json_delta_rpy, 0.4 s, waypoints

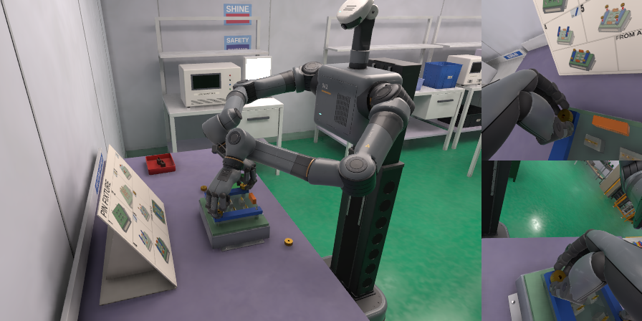R 493 29 962, -1 -2 -100, -65 76 -1, 19, tips 17 26 124, 25 61 125, 6 62 124, -13 40 66. L 629 156 962, 2 0 -100, -75 -66 -1, 20, tips 17 -26 123, 25 -63 125, 6 -63 124, -13 -40 66. Camera 862 952 1521, -32 -84 -43, -93 36 0

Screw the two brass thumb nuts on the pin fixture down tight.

{"right": {"position": {"x": 0.0, "y": 0.8, "z": -1.2}, "rotation": {"roll": -0.5, "pitch": -0.5, "yaw": -31.5}, "grip": 0.02, "thumb": {"thumb_x": 2.0, "thumb_y": 25.1, "thumb_z": -7.9}, "index": {"index_x": -1.0, "index_y": -12.1, "index_z": -5.0}, "middle": {"middle_x": 0.0, "middle_y": -8.9, "middle_z": -3.9}, "ring": {"ring_x": 0.0, "ring_y": 0.0, "ring_z": -5.2}}, "left": {"position": {"x": -1.2, "y": -1.1, "z": -1.5}, "rotation": {"roll": 0.2, "pitch": 0.6, "yaw": -35.1}, "grip": 0.03, "thumb": {"thumb_x": 1.4, "thumb_y": -16.3, "thumb_z": -3.9}, "index": {"index_x": -1.1, "index_y": 9.0, "index_z": -2.5}, "middle": {"middle_x": 0.0, "middle_y": 7.3, "middle_z": -2.7}, "ring": {"ring_x": 0.0, "ring_y": 0.0, "ring_z": -4.3}}}
